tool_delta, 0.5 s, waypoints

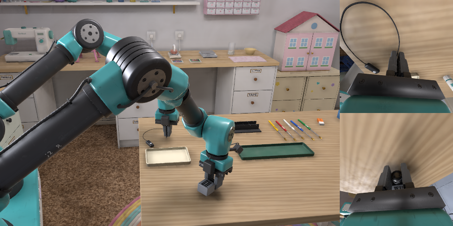R 148 602 796, -3 100 -1, 72 2 -69, 24. L -6 599 1142, 3 100 1, 97 -3 -22, 4. Camera 1433, 0 41 91, 100 0 0

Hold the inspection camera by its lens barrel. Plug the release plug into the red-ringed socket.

R517383475531449525476 L410483412456532470496
